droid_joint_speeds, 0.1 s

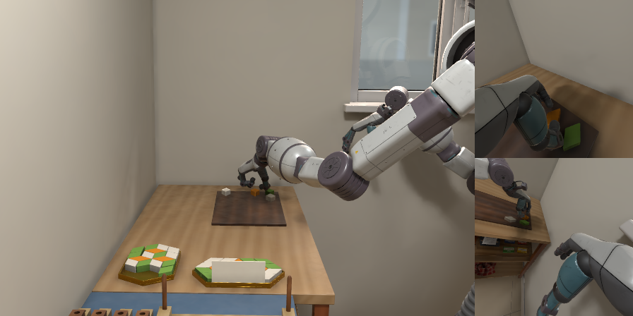R joints 15 26 6 133 25 -98 13, 528 -315 1003, 0 -1 -100, 100 0 0, 119, tips 21 -14 152, 30 130 154, 6 130 155. L joints 54 9 -43 65 26 -54 46, 867 -62 854, 2 -38 -92, -100 -5 0, 19, tips 24 -30 133, 25 -86 136, 9 -55 93. Torso joints 553. Base. Camera -196 1636 1384, 55 -81 -20, -83 -56 1

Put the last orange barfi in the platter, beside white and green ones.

[0.00, 0.00, -0.01, 0.01, -0.01, 0.00, 0.00, 0.00, 0.000, 0.000, 0.000, 0.000, 0.000, 0.000, 0.000, 0.000, 0.000, -0.03, -0.01, 0.00, -0.03, -0.05, 0.04, 0.04, 0.85, 0.000, -0.017, 0.005, 0.006, 0.020, 0.000, 0.000, 0.000, 0.000, 0.000, 0.000, 0.000, 0.00]
